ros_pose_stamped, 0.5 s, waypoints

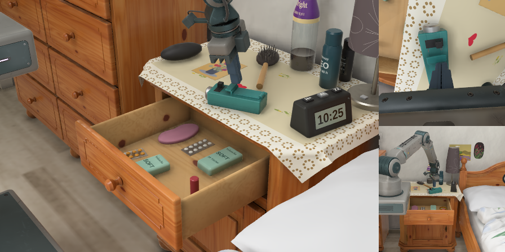R 356 603 226, 4 24 -97, -44 88 20, 0. Camera 1152 -148 734, -69 53 -50, 62 78 -2
pose: {position: {x: 0.3562, y: 0.6029, z: 0.2264}, orientation: {x: -0.220, y: 0.968, z: 0.115, w: 0.045}}
gripper: {position: 0.0000}

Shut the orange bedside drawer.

pose: {position: {x: 0.3388, y: 0.4985, z: 0.2174}, orientation: {x: 0.042, y: 0.994, z: 0.100, w: -0.032}}
gripper: {position: 0.0280}
